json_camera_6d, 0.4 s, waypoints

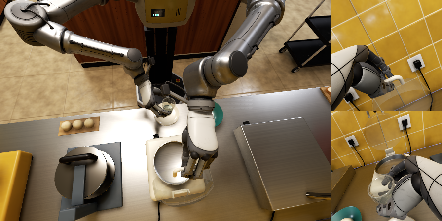R 11 -16 678, 77 41 49, -16 87 -47, 42, tips 14 20 134, 26 77 135, 7 79 135, -11 47 60. L 52 145 396, -18 83 53, -15 -56 81, 5, tips 17 -43 134, 26 -65 135, 7 -62 136, -11 -44 66. Camera 778, 4 -43 -90
{"right": {"position": [0.011, -0.016, 0.678], "rotation": [0.622, -0.282, -0.730, -0.162, 0.866, -0.473], "gripper": 0.042, "thumb": [0.014, 0.020, 0.134], "index": [0.026, 0.077, 0.135], "middle": [0.007, 0.079, 0.135], "ring": [-0.011, 0.047, 0.060]}, "left": {"position": [0.052, 0.145, 0.396], "rotation": [-0.971, -0.066, -0.229, -0.154, -0.559, 0.815], "gripper": 0.005, "thumb": [0.017, -0.043, 0.134], "index": [0.026, -0.065, 0.135], "middle": [0.007, -0.062, 0.136], "ring": [-0.011, -0.044, 0.066]}}

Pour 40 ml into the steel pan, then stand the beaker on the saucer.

{"right": {"position": [0.009, -0.028, 0.746], "rotation": [0.584, -0.325, -0.744, -0.060, 0.897, -0.439], "gripper": 0.027, "thumb": [0.016, 0.042, 0.130], "index": [0.025, 0.067, 0.133], "middle": [0.006, 0.068, 0.132], "ring": [-0.011, 0.047, 0.060]}, "left": {"position": [0.052, 0.144, 0.396], "rotation": [-0.971, -0.067, -0.229, -0.153, -0.559, 0.815], "gripper": 0.000, "thumb": [0.017, -0.047, 0.133], "index": [0.026, -0.064, 0.134], "middle": [0.007, -0.060, 0.134], "ring": [-0.011, -0.045, 0.066]}}
